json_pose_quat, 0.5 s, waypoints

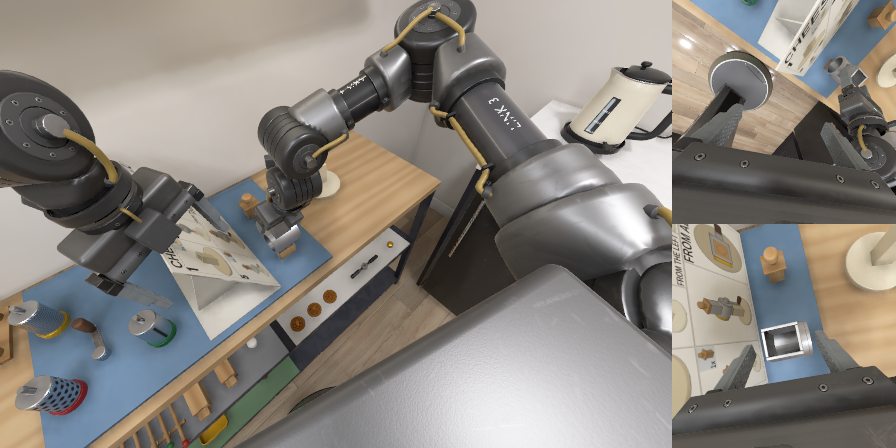R 543 -90 157, 48 13 -87, 27 -96 0, 83. L 374 59 326, 2 -20 -98, 61 -78 18, 110. Base. Camera 120 -34 630, 57 -28 -77, -45 -90 0
{"right": {"position": [0.543, -0.090, 0.157], "rotation": [0.035, -0.958, -0.131, -0.253], "gripper": 0.083}, "left": {"position": [0.374, 0.059, 0.326], "rotation": [0.101, 0.942, 0.319, -0.023], "gripper": 0.110}, "base": [0.000, 0.000, 0.000]}

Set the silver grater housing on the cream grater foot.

{"right": {"position": [0.555, -0.087, 0.135], "rotation": [0.035, -0.957, -0.131, -0.255]}}
